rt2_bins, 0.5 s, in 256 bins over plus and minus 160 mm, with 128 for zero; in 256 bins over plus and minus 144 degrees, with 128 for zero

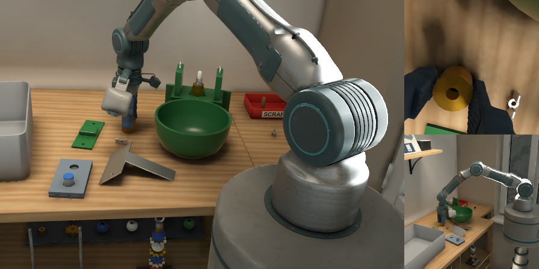R 513 469 33, -1 1 -100, -100 -9 0, 40. Base. Camera -701 149 741, 86 8 -50, 14 -99 9

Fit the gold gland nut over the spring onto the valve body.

0 134 119 194 128 128 140 167 128 128 128
